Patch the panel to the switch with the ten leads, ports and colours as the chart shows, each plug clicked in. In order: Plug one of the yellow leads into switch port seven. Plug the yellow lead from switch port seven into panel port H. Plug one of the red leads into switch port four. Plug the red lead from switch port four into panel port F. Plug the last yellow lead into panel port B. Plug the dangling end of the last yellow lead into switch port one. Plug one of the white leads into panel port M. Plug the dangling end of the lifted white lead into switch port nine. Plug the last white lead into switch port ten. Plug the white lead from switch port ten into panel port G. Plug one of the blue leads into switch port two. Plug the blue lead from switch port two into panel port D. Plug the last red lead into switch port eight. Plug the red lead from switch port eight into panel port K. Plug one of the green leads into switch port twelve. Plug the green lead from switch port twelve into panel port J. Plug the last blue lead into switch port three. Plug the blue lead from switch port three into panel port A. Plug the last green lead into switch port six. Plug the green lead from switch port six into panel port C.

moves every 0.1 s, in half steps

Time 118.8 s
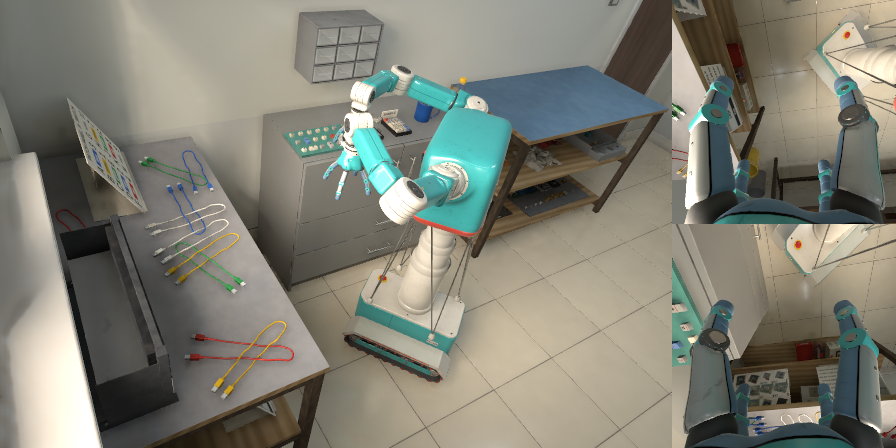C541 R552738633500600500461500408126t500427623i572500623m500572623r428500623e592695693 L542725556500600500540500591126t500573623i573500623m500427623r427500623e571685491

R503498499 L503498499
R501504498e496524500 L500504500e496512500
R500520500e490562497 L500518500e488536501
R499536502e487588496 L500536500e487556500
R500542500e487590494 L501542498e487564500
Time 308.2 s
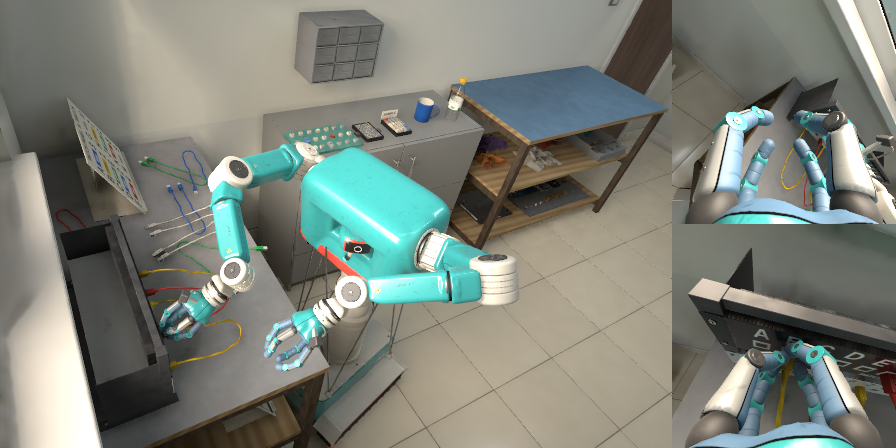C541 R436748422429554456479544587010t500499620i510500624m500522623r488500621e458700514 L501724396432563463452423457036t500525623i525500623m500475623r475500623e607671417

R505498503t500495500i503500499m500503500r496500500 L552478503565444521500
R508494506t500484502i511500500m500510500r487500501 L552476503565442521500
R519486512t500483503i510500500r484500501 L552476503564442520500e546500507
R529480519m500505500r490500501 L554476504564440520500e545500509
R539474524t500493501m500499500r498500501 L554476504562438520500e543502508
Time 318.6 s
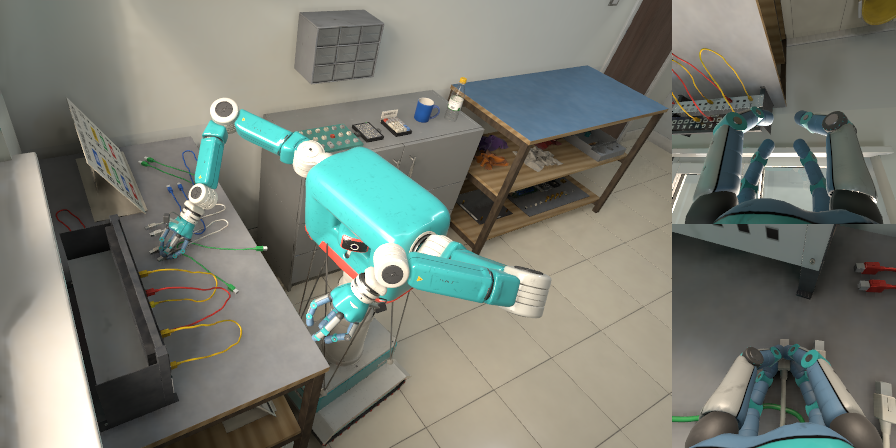C541 R407785520454568444476552582010t500493624i506500624m500517623r484500623e440709611 L522710403446582481578541453036t500525623i525500623m500475623r475500623e623675414

Rt500504497
Ri494500496
hold
Rt500504498
hold
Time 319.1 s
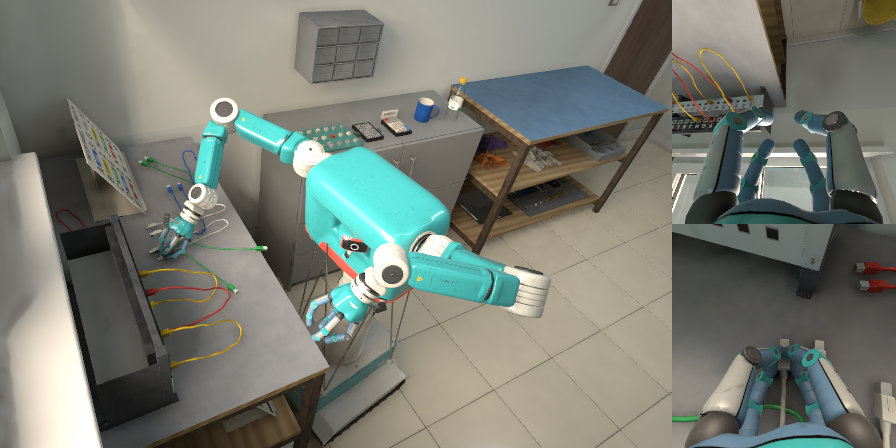C541 R407785520454568444476552582011t500493623i505500623m500517623r484500623e440709611 L522710403446582481578541453036t500525623i525500623m500475623r475500623e623675414

Rt500503498
Ri495500497
hold
hold
Rt500503498
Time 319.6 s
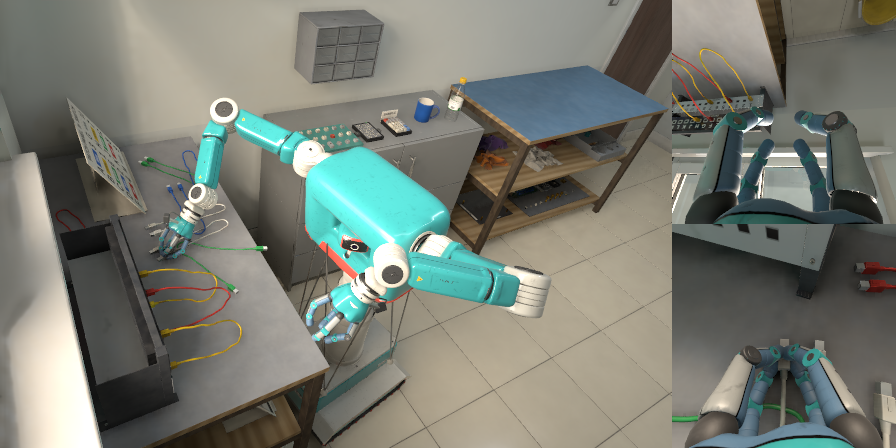C541 R407785520454568444476552582011t500492623i505500623m500517623r484500623e440709611 L522710403446582481578541453036t500525623i525500623m500475623r475500623e623675414

hold
hold
hold
hold
Rt500502498i496500497
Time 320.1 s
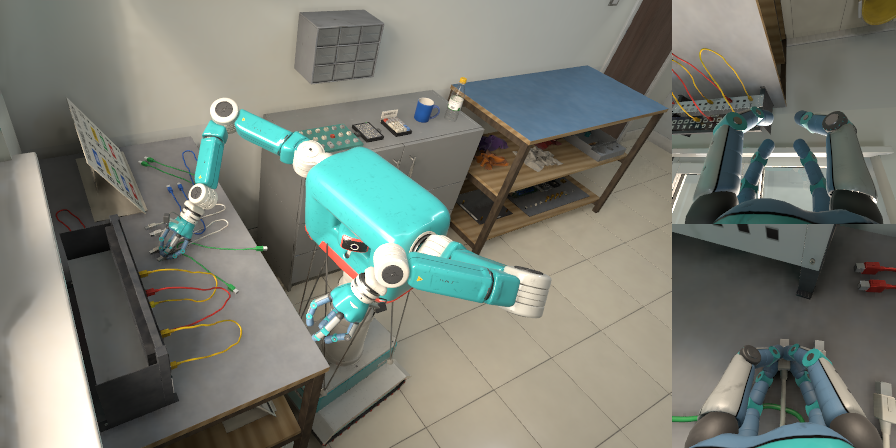C541 R407785520454568444476552582011t500492623i505500623m500517623r484500623e440709611 L522710403446582481578541453036t500525623i525500623m500475623r475500623e623675414

Ri496500498
hold
hold
hold
hold
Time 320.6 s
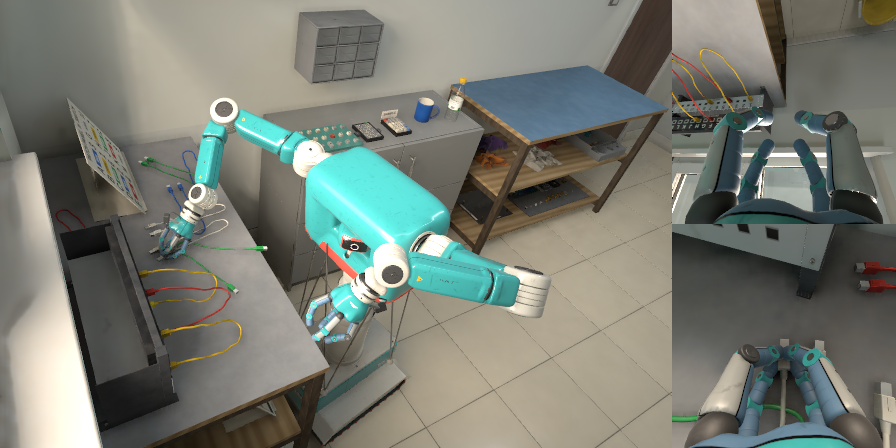C541 R407785520454568444476552582012t500492622i505500623m500517623r484500623e440709611 L522710403446582481578541453036t500525623i525500623m500475623r475500623e623675414

hold
hold
hold
Ri497500498
hold
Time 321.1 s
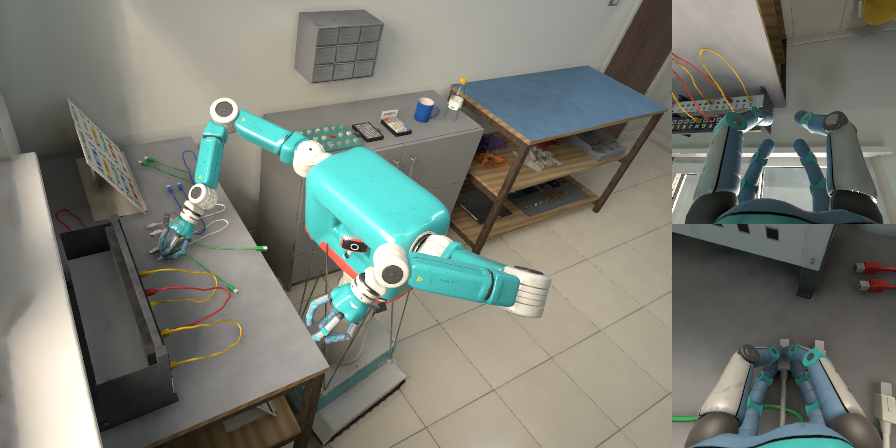C541 R407785520454568444476552582012t500492622i505500623m500517623r484500623e440709611 L522710403446582481578541453036t500525623i525500623m500475623r475500623e623675414

hold
hold
hold
R501500503t500502498
R503502504
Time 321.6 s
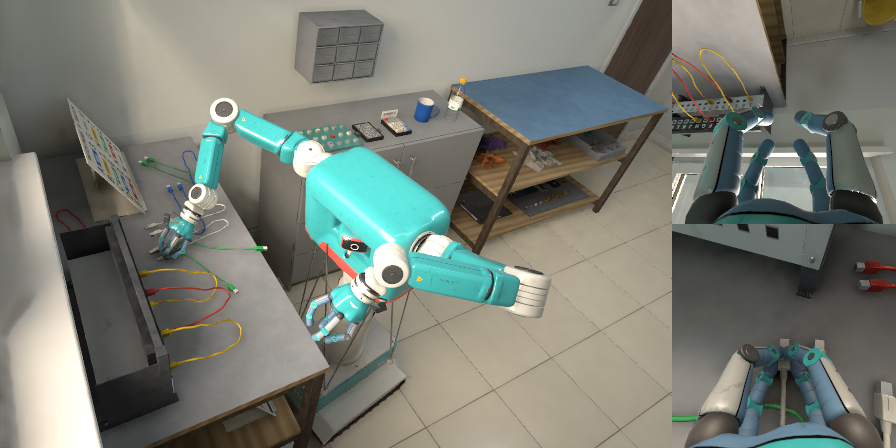C541 R407785520454568444476552582012t500492622i506500623m500517623r484500623e440709611 L522710403446582481578541453036t500525623i525500623m500475623r475500623e623675414

R503502504
R503504504t500502499
hold
R503506504
hold
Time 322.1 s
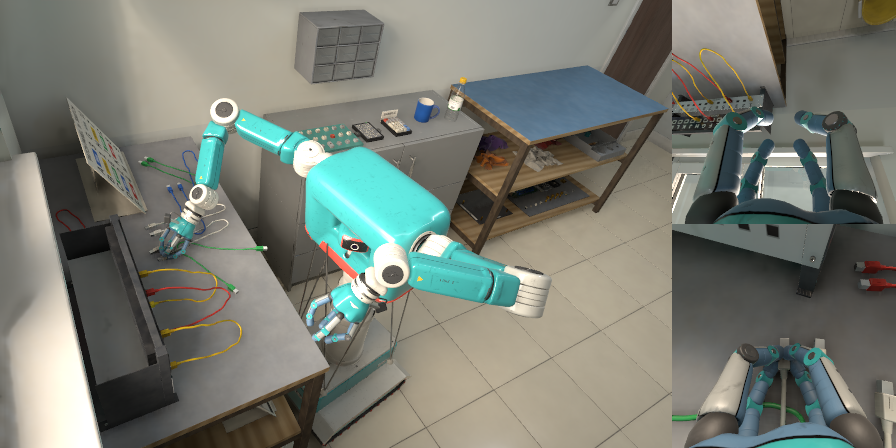C541 R407786521453568443476552582012t500491621i506500623m500517623r484500623e440710612 L522710403446582481578541453036t500525623i525500623m500475623r475500623e623675414

hold
hold
hold
hold
hold
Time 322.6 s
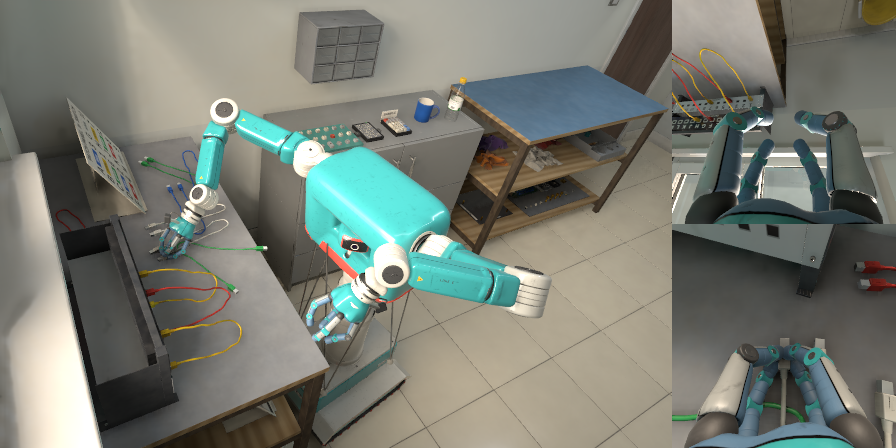C541 R407786521453568443476552582012t500492621i506500623m500517623r484500623e440710612 L522710403446582481578541453036t500525623i525500623m500475623r475500623e623675414

R501504503
R501500503
R501492503
R502480501
R502460501
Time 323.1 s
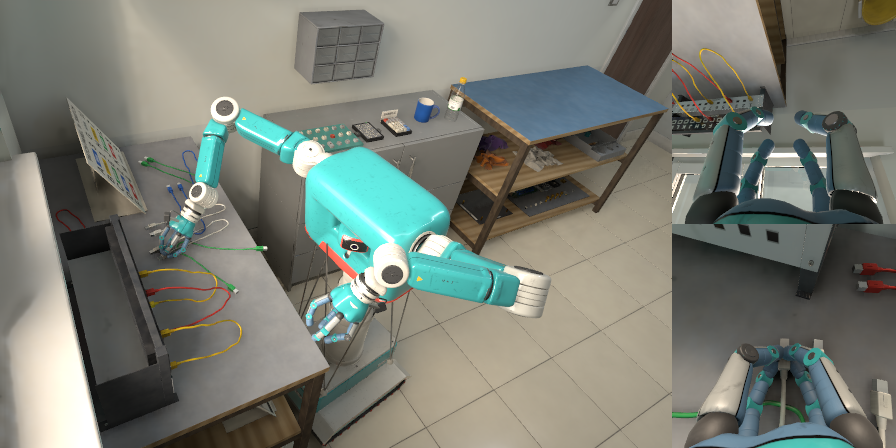C541 R407783521454568444476552582012t500491621i506500623m500517623r484500624e441709612 L522710403446582481578541453036t500525623i525500623m500475623r475500623e623675414

R502446501
R502450501
R500462500
R500478500
hold
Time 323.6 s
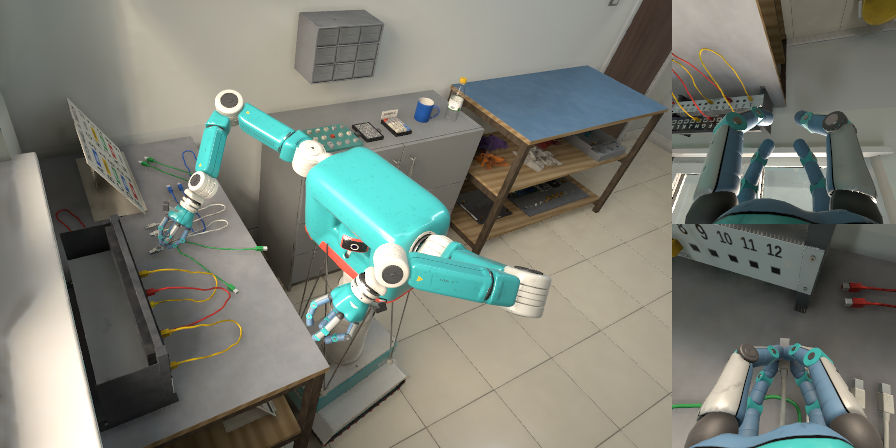C541 R407774521454568444476552582012t500491621i506500623m500517623r484500624e443703614 L522710403446582481578541453036t500525623i525500623m500475623r475500623e623675414

hold
hold
hold
hold
hold
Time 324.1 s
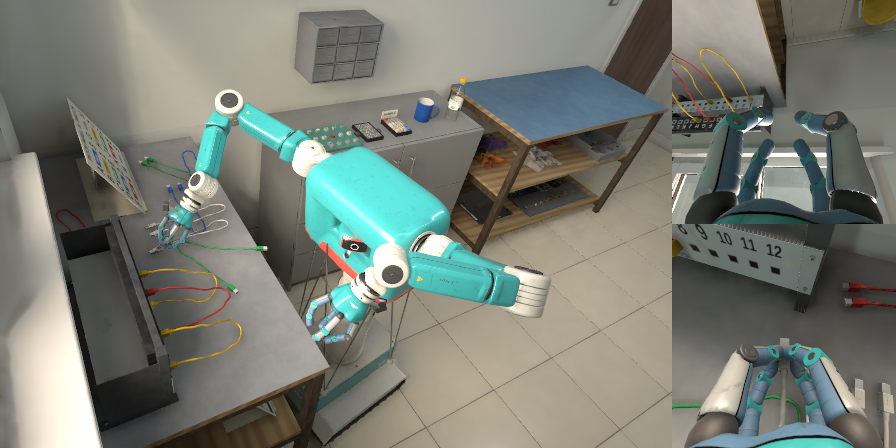C541 R407774521453568444476552582012t500491621i506500623m500517623r484500624e443703615 L522710403446582481578541453036t500525623i525500623m500475623r475500623e623675414

hold
R502510501t500501499
R502526501
R500540500
R500546500i498500499e487520480
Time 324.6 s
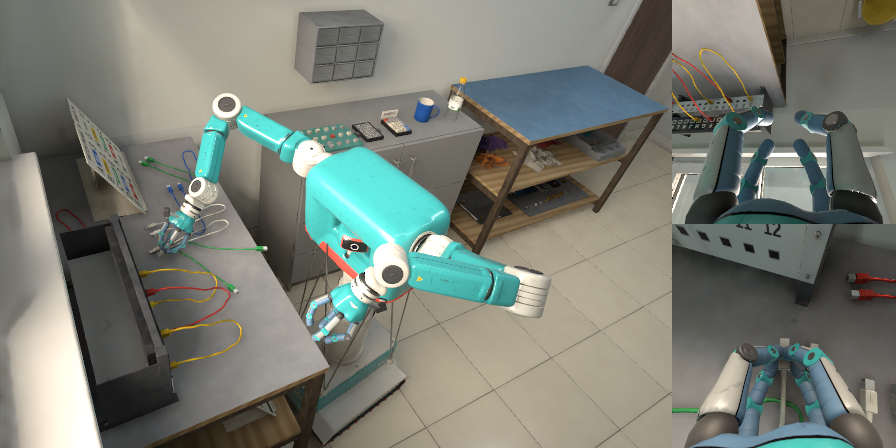C541 R407781521453568444476552582012t500491621i505500622m500517623r484500624e442706613 L522710403446582481578541453036t500525623i525500623m500475623r475500623e623675414

R502536501t500496500i504500500m500497498r503500498e491516487
R502520501t500487501i515500502m500503499r497500499
R501508503t500482501i522500502m500507500r493500500
Ri519500501m500507500r493500500
Rt500493500i511500500r494500500
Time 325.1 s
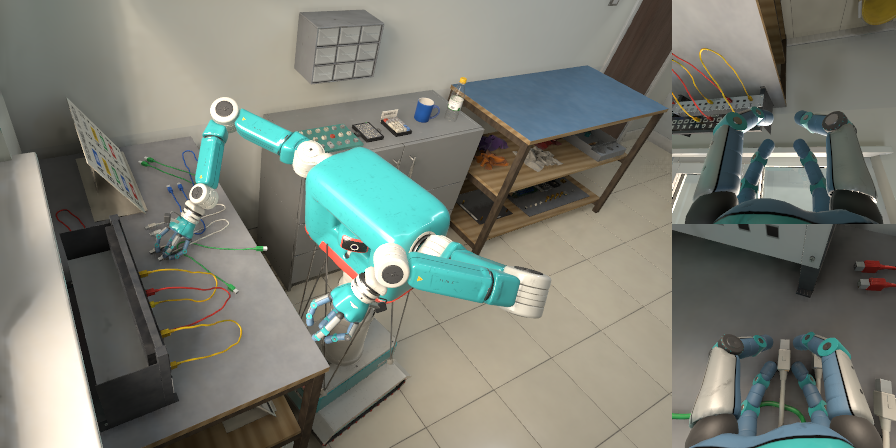C541 R407785521453568444476552582035t500474622i524500624m500522623r478500623e440709611 L522710403446582481578541453036t500525623i525500623m500475623r475500623e623675414

Ri504500499
Rt500501500i500500499
Rt500501501i499500500
R500490500t500502501i499500500m500502501
R500478500i499500500r497500501
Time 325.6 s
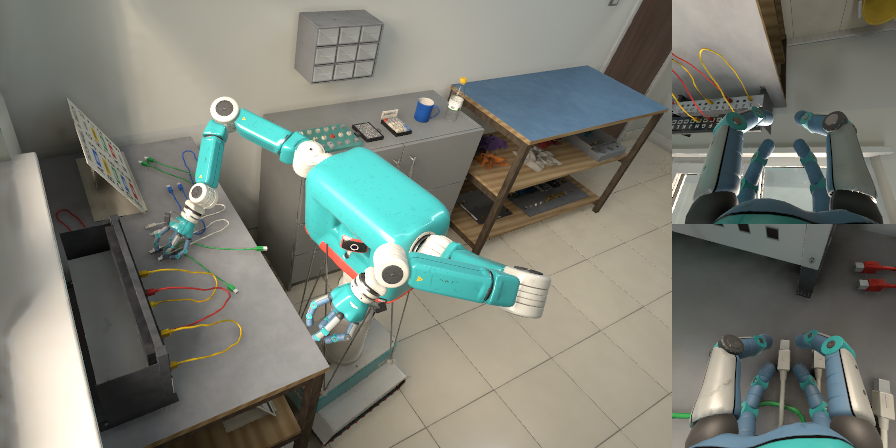C541 R407784521454568444476552582036t500475623i526500623m500524623r476500623e440708611 L522710403446582481578541453036t500525623i525500623m500475623r475500623e623675414

R502460501i499500500r499500501
R502450501i499500500m500499500
R502452501m500499500r501500500
R500464500t500501500i499500500
R500480500
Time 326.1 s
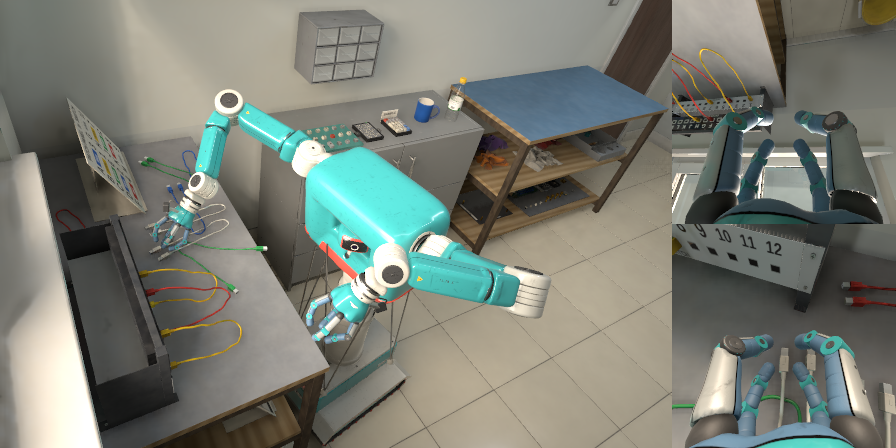C541 R407774521453568444476552582035t500476623i525500623m500524623r476500623e443703614 L522710403446582481578541453036t500525623i525500623m500475623r475500623e623675414

hold
hold
hold
hold
R502506501500508500500t500499500i501500500m500501500r499500500
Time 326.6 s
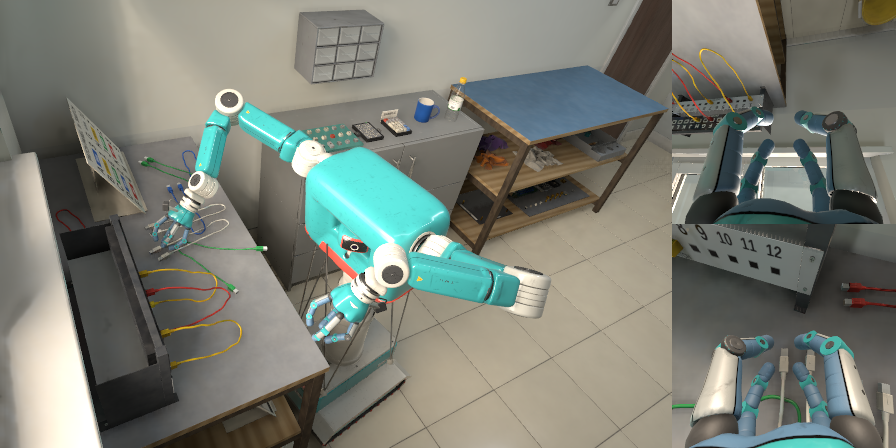C541 R407774521453568444477552582034t500476623i524500623m500524623r476500623e443703614 L522710403446582481578541453036t500525623i525500623m500475623r475500623e623675414

R500514500500516500500
R499524497500524500500
R500532496499528502500
R501532498499522502500
R503524499
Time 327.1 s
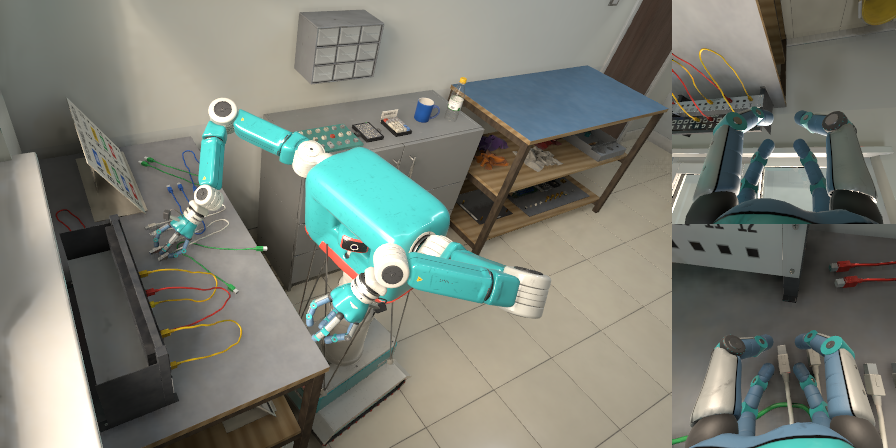C541 R407782520443568454493552585036t500475623i525500623m500524624r475500623e439708608 L522710403446582481578541453036t500525623i525500623m500475623r475500623e623675414

R501518503500496500500
R503514504500486500500
R502506505500480500500
R503500504500478500500
R501496503500486500500
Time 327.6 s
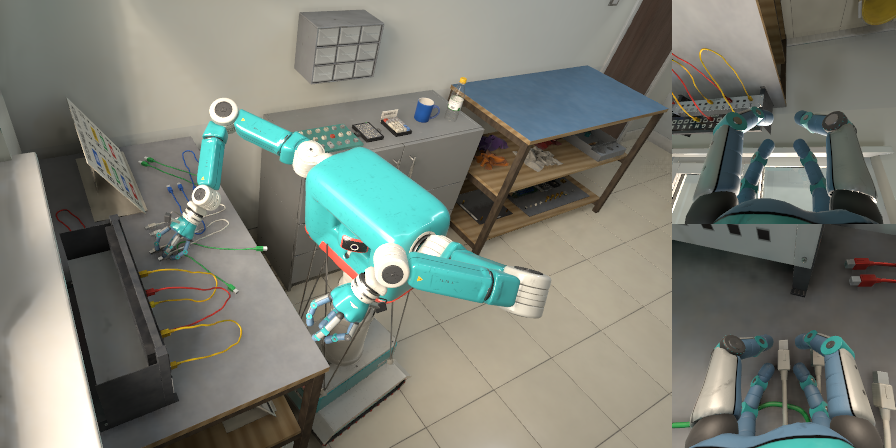C541 R407785521450568447481552583036t500475623i525500623m500524624r475500623e440709610 L522710403446582481578541453036t500525623i525500623m500475623r475500623e623675414

Rt500504500i495500500m500495500r505500500
R502498501t500505500m500494500
R502500501t500505500i495500500r506500500
R504502502t500505500i494500500m500494500r506500500
R504504502t500505500i494500500m500494500r506500500
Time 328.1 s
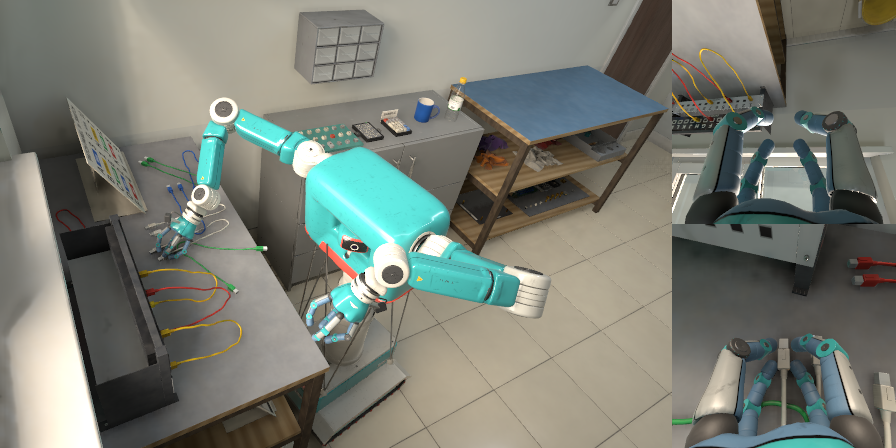C541 R407785521450568446481552583023t500482623i519500624m500518624r481500624e440709611 L522710403446582481578541453036t500525623i525500623m500475623r475500623e623675414

R504504502t500505500i494500500m500494500r506500500
R503504504t500505500i494500499m500499499r501500499
R501504503t500505500i494500500
Rt500505500i494500500
R501504503t500505500i495500500
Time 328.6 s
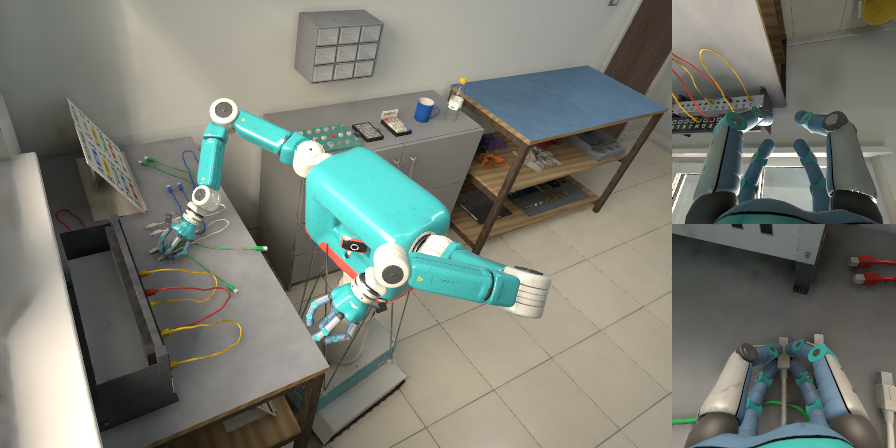C541 R408786521450568446480552583014t500489623i511500624m500517623r483500623e440709611 L522710403446582481578541453036t500525623i525500623m500475623r475500623e623675414

Rt500505500i494500499
Rt500505500i494500500
Rt500505499i494500499r499500500
Rt500503498i496500498m500497499r503500499
Rt500512491i482500486m500482490r517500491
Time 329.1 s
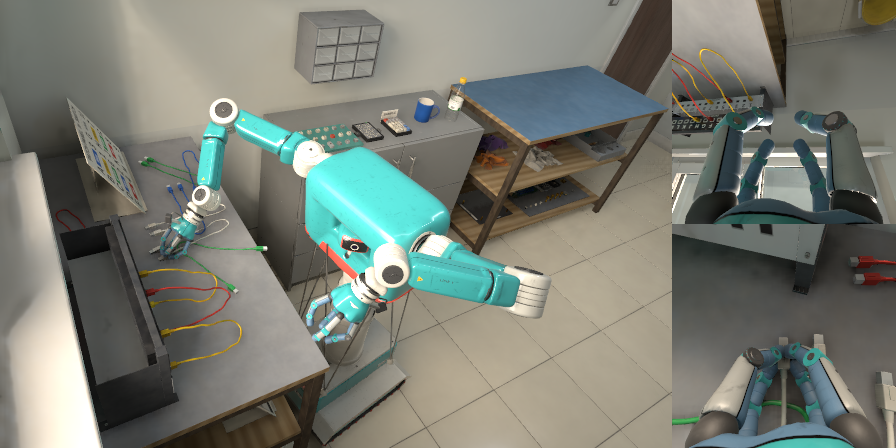C541 R408786521450568446480552583010t500493623i508500624m500517623r483500623e440709611 L522710403446582481578541453036t500525623i525500623m500475623r475500623e623675414

R501502503t500521483i470500473m500469479r530500480
R501498503t500525479i464500465m500464471r536500472
R504490502t500523481m500466472r536500471
R504478502t500521483i466500467r536500472
R502458501t500518486i468500471m500468475r533500475
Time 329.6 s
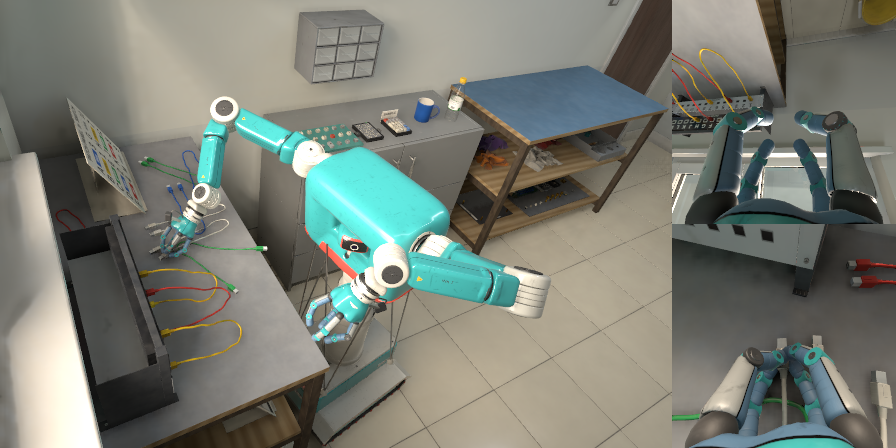C541 R408783521451568446481552583002t500498620i506500622m500514622r484500622e440708611 L522710403446582481578541453036t500525623i525500623m500475623r475500623e623675414

R499446502t500513491i474500480m500475483r527500483
R501452503
R502462501
R500478500i474500479
R500490500
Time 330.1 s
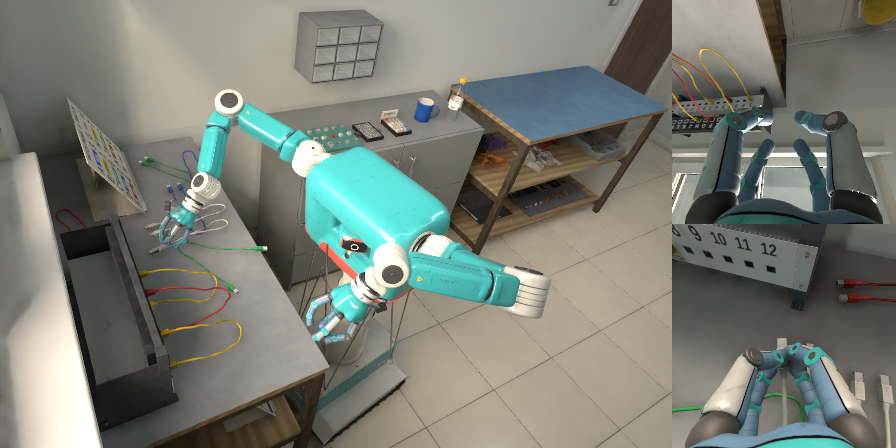C541 R408774521451568446481552583003t500498620i506500622m500514622r484500622e443703614 L522710403446582481578541453036t500525623i525500623m500475623r475500623e623675414

hold
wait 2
R503480504498502504500
R504462504497504505500
R507444508496506509500
R507432508495508511500
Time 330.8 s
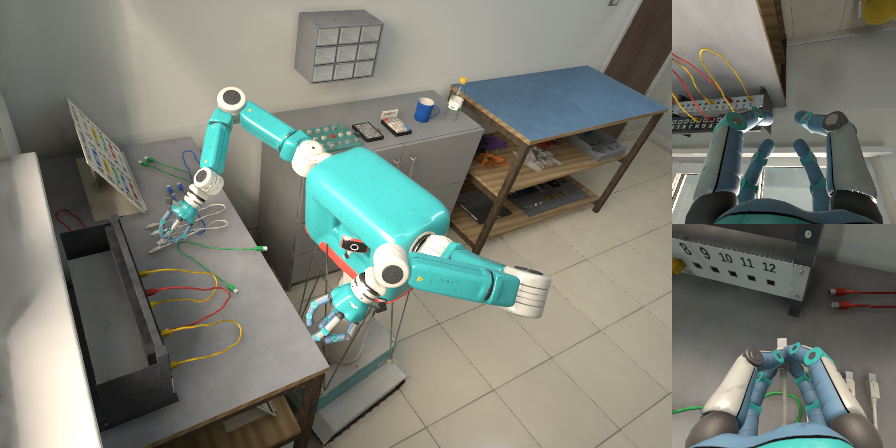C541 R408767522446565446481553583003t500498620i506500622m500514622r484500622e445701617 L522710403446582481578541453036t500525623i525500623m500475623r475500623e623675414

R509424509494510513500
R509424509494510513500
R509426509494508513500
R507426508495508511500
R507426508495508511500
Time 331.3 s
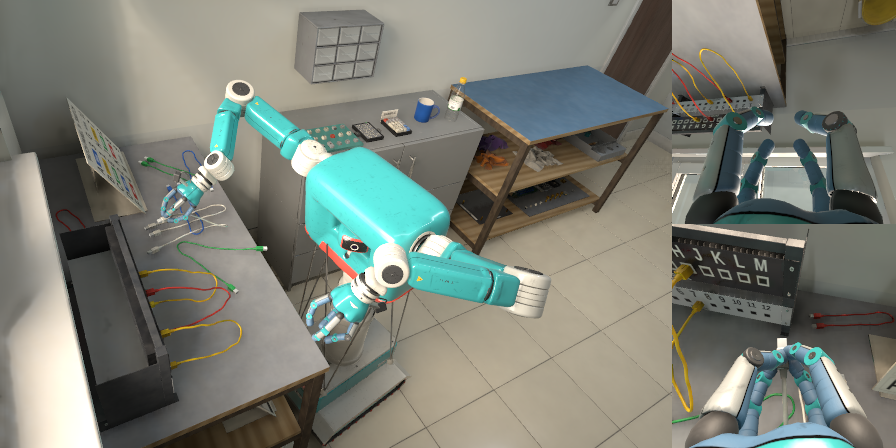C541 R410747525435555448482555581003t500498620i506500622m500514622r484500622e449697622 L522710403446582481578541453036t500525623i525500623m500475623r475500623e623675414

R507426508494508513500
R508426511494510513500
R509426509494510513500
R509426509494508513500
R506426510494508513500
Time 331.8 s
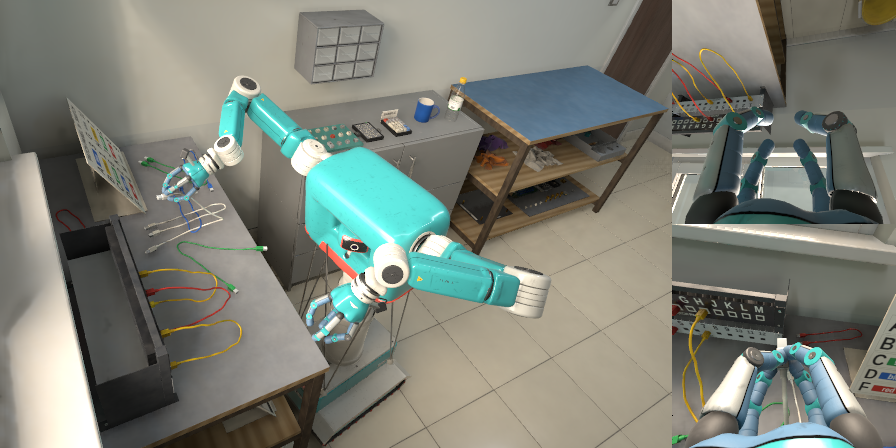C541 R412727527425544451482558580003t500498620i506500622m500514622r484500622e453695626 L522710403446582481578541453036t500525623i525500623m500475623r475500623e623675414

R506426510494508513500
R507426508494508513500
R509426509495508511500e507484499
R509426509494508513500e507482499
R508428511494508513500
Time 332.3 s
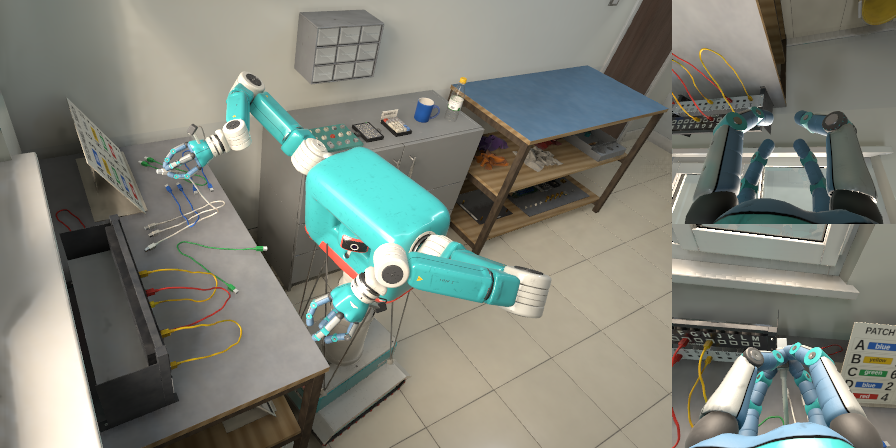C541 R413707529417533454481560578003t500498620i506500622m500514622r484500622e455691626 L522710403446582481578541453036t500525623i525500623m500475623r475500623e623675414

R510428512494508513500
R509426513494508513500
R511426514494508513500
R513428515492508512500
R514428516492508512500
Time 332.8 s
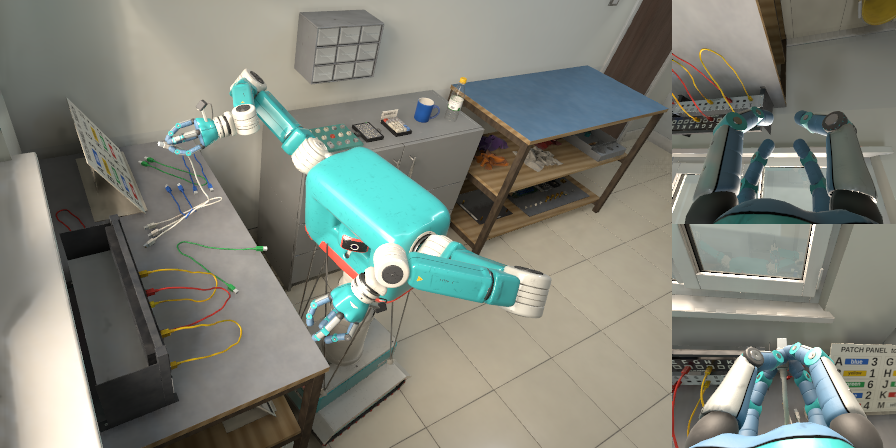C541 R416687533411520459480563575003t500498620i506500622m500514622r484500622e456689626 L522710403446582481578541453036t500525623i525500623m500475623r475500623e623675414

R514430516494508513500
R515430519494508513500
R514428521494508513500
R516430521494508513500
R518430522493508514500
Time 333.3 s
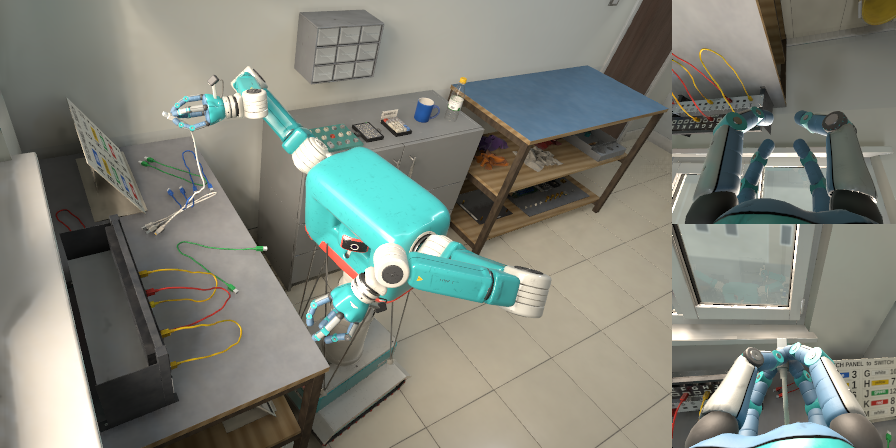C541 R419668538407507465478565573003t500498620i506500622m500514622r484500622e457686625 L522710403446582481578541453036t500525623i525500623m500475623r475500623e623675414

R518432522493508514500
R517430524494508513500
R515432523494508513500
R518430522492508512500e507482495
R518432522492508512500
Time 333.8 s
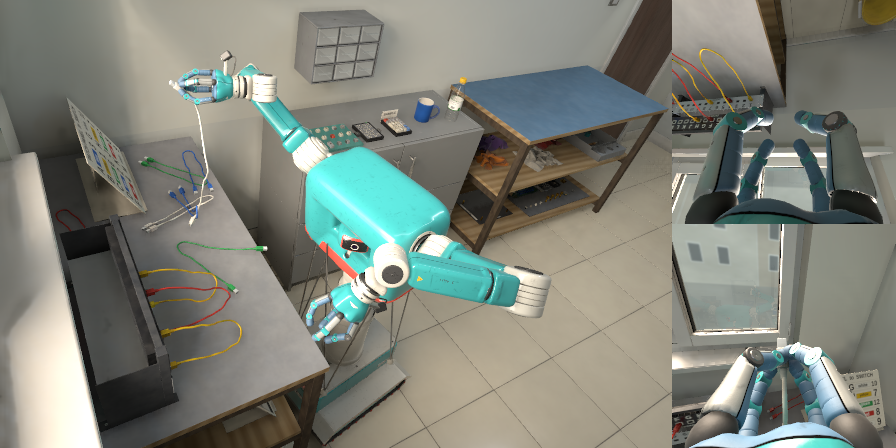C541 R424650544404494472475567570003t500498620i506500622m500514622r484500622e458682623 L522710403446582481578541453036t500525623i525500623m500475623r475500623e623675414

R518430522493508514500
R515430523493508514500
R517430524494508513500
R518430522494506513500
R518432522494506513500
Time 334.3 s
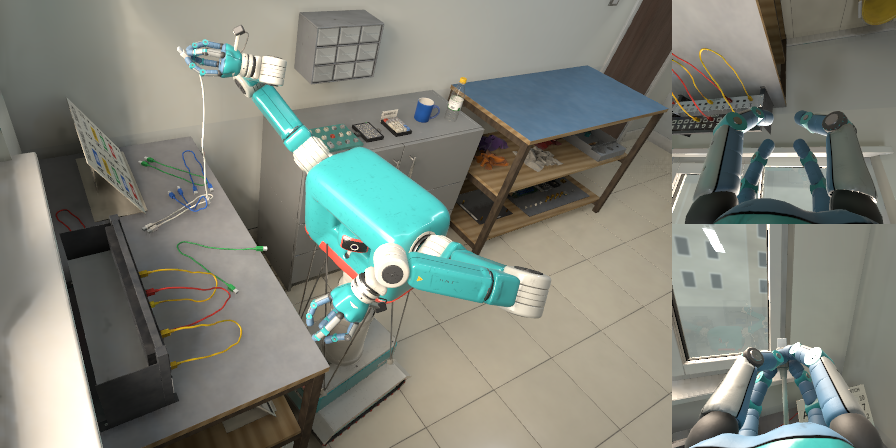C541 R428631550404481479472568568003t500498620i506500622m500514622r484500622e459678621 L522710403446582481578541453036t500525623i525500623m500475623r475500623e623675414

R516434521494506513500
R513446518495506511500
R509462513496504509500
R505480507
hold
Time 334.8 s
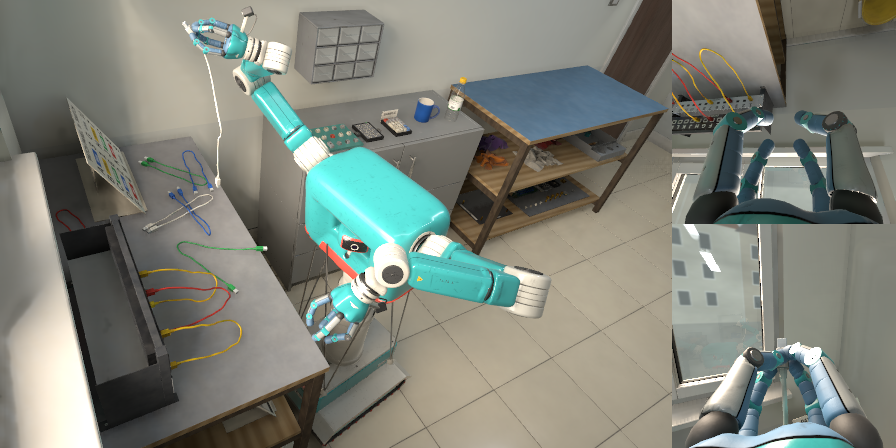C541 R431619554405472484469568566003t500498620i506500622m500514622r484500622e459675618 L522710403446582481578541453036t500525623i525500623m500475623r475500623e623675414

hold
R502498501
hold
hold
hold
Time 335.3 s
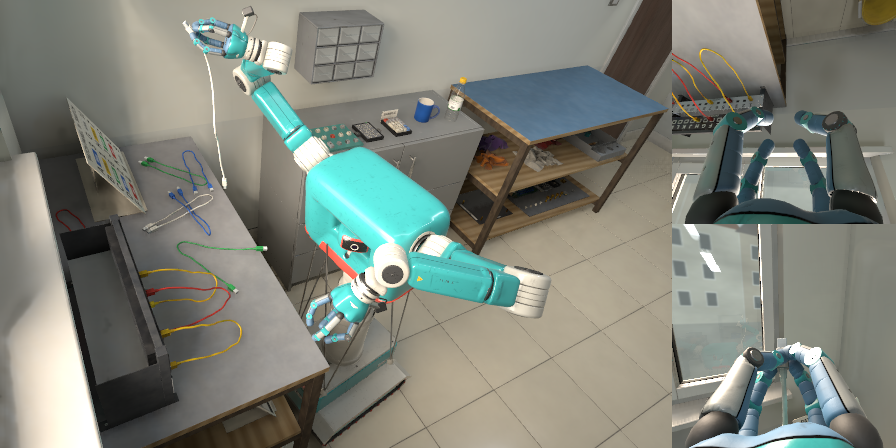C541 R431619554405472484469568566003t500498620i506500622m500514622r484500622e459675618 L522710403446582481578541453036t500525623i525500623m500475623r475500623e623675414

hold
hold
hold
hold
hold
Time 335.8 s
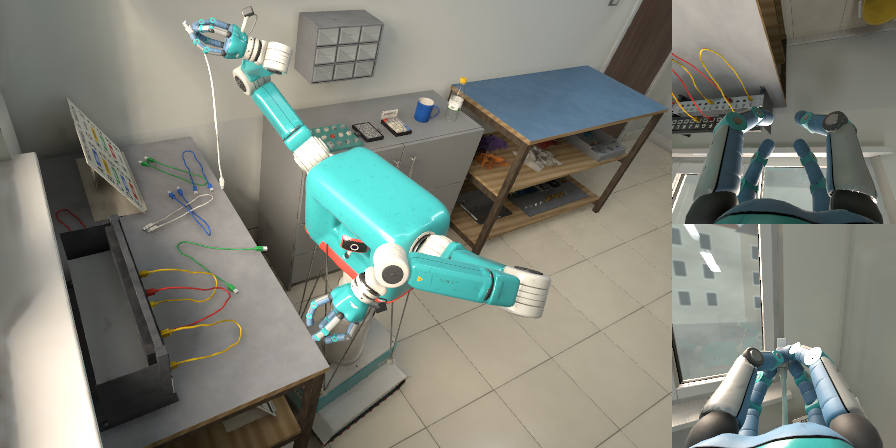C541 R431619554405472484469568566003t500498620i506500622m500514622r484500622e459675618 L522710403446582481578541453036t500525623i525500623m500475623r475500623e623675414

hold
hold
hold
hold
hold
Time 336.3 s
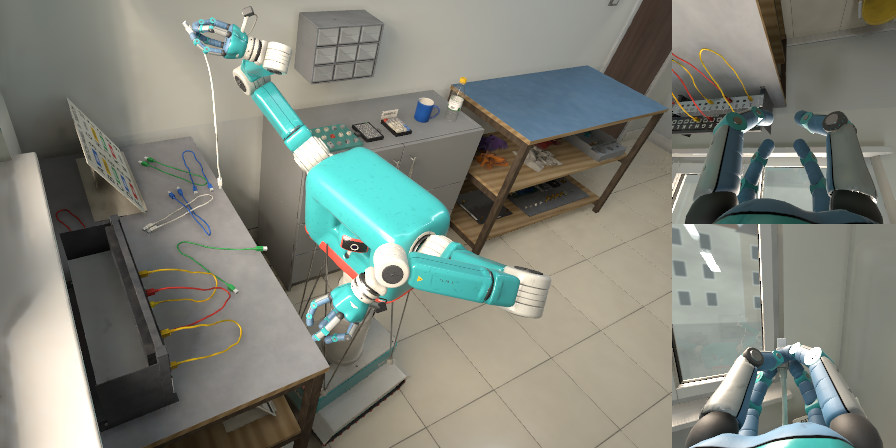C541 R431619554405472484469568566003t500498620i506500622m500514622r484500622e459675618 L522710403446582481578541453036t500525623i525500623m500475623r475500623e623675414

hold
hold
hold
hold
Rr527500482
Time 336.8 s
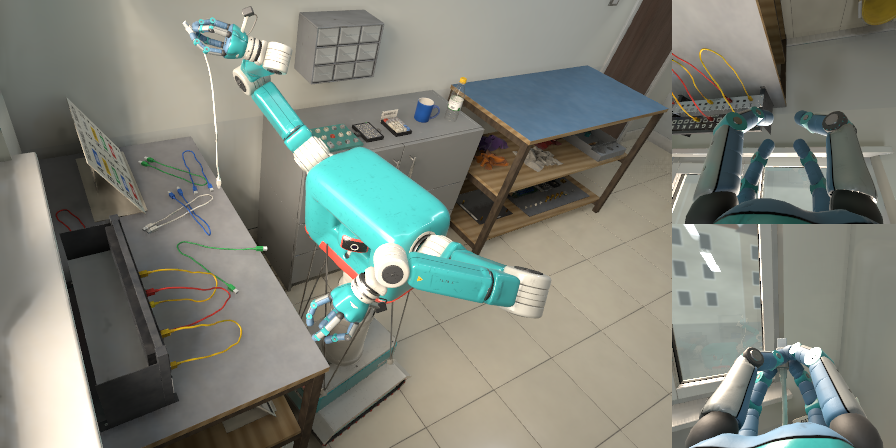C541 R431619554405472484469568566003t500498620i506500622m500514622r484500622e459675618 L522710403446582481578541453036t500525623i525500623m500475623r475500623e623675414

hold
hold
hold
hold
hold
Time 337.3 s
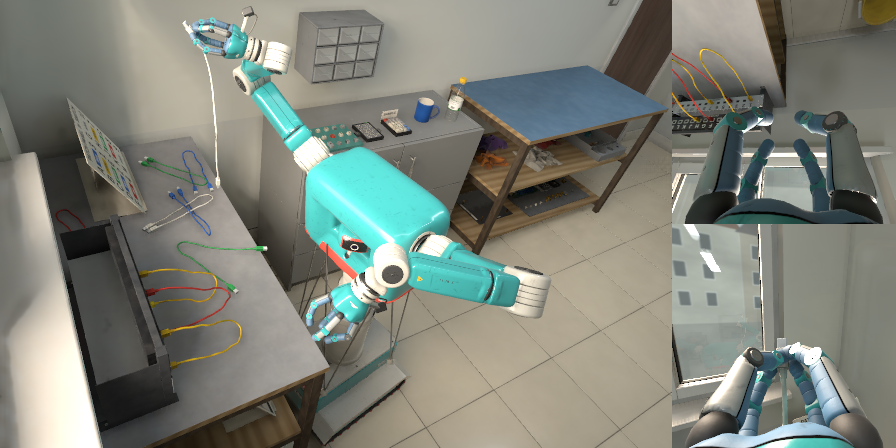C541 R431619554405472484469568566003t500498620i506500622m500514622r484500622e459675618 L522710403446582481578541453036t500525623i525500623m500475623r475500623e623675414

hold
B500500499
B499500491
B499500476
R504496504 L501496503 B498500459
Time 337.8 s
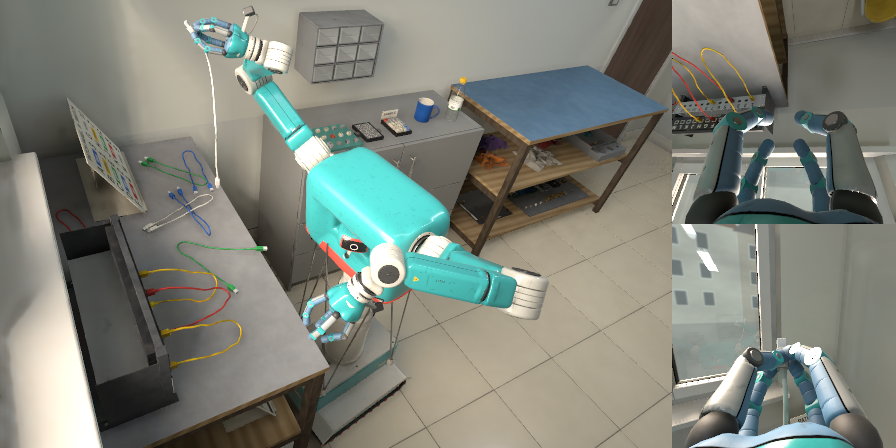C541 R432619558405472487471568567003t500498620i506500622m500514622r484500622e462675621 L518710405445582483577541451036t500525623i525500623m500475623r475500623e620675412

R502498505 L498496504 B497499446
R501498503 B496498436
R501498503 L499498502 B496496432
B497494432
B497492436
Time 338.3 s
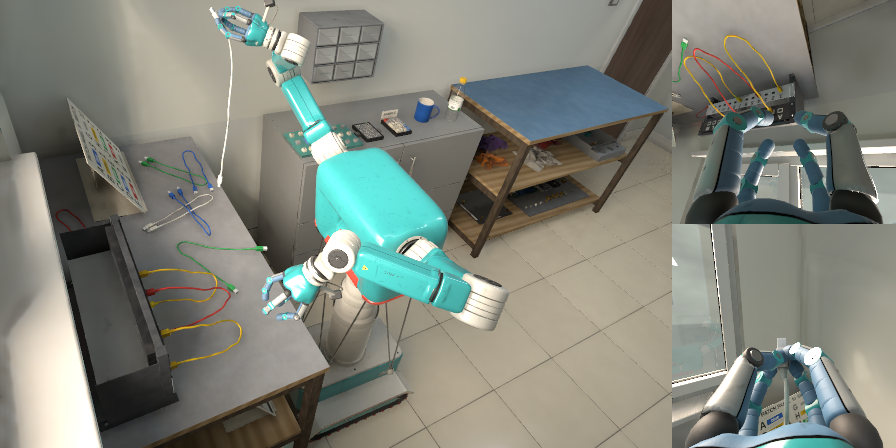C541 R443619587404472508486568572003t500498620i506500622m500514622r484500622e485675642 L493710418443582495564541435036t500525623i525500623m500475623r475500623e594675403

B497491447
B498489460
B499487477
R498498499 L501498498
R502496496 L505498498
